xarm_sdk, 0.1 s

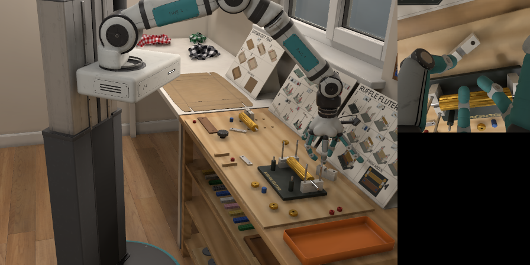R 682 234 93, 5 7 -100, -46 -89 -8, 41, tips 0 -28 147, 113 -37 129, 17 24 147, -17 23 147, -113 -36 129. Base. Camera 838 -1255 792, -35 85 -40, 92 39 3
arm.set_servo_cartesian([682.1, 233.7, 93.3, -175.4, -0.6, -27.2])
arm.set_gripper_position(221)
arm.move_thumb(0.0, -28.5, 146.8)
arm.move_index(113.1, -36.7, 128.9)
arm.move_middle(16.6, 23.5, 146.7)
arm.move_ring(-16.5, 23.2, 146.6)
arm.move_little(-112.6, -36.3, 129.2)
base.move(0.0, 0.0, 0.0)

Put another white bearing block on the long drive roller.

arm.set_servo_cartesian([694.2, 245.1, 72.5, -179.4, 0.1, -22.2])
arm.set_gripper_position(220)
arm.move_thumb(0.0, -27.7, 146.0)
arm.move_index(113.2, -36.6, 129.1)
arm.move_middle(16.6, 23.4, 146.8)
arm.move_ring(-16.5, 23.1, 146.6)
arm.move_little(-112.5, -36.2, 129.3)
base.move(-0.1, 0.1, 0.0)
